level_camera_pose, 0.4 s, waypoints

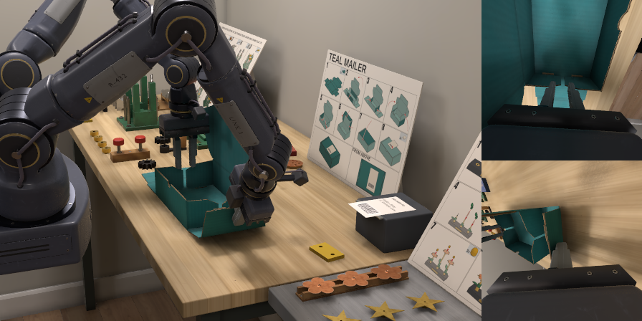R -2 581 1326, -25 79 56, 32 62 -72, 0. L -132 568 1630, 1 100 0, -92 1 -39, 24. Base. Camera 640, 0 33 95, 100 0 0
R499645582475579556532562428000 L467642658501600500408501461024 B500500500

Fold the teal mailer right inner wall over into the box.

R499645582475579557532562428000 L466645658500600500408500460028
